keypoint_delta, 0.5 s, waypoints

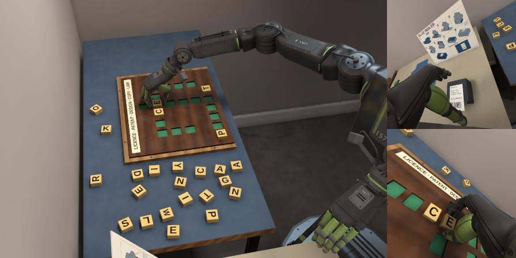R -133 980 1115, 0 100 0, -98 0 -21, 33, tips 14 22 124, 24 70 125, 7 70 125, -10 43 56, -22 42 51. L 329 794 476, -1 100 0, 85 1 53, 96, tips 15 12 123, 21 -106 124, 4 -106 125, -13 -107 122, -28 -104 102. Base. Camera 1016, 0 71 70, 100 0 0

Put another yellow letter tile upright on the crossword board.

R510466446510500501489500498t500495500i500506500m500506500r500498506l500499506 L499500500502499500503501499
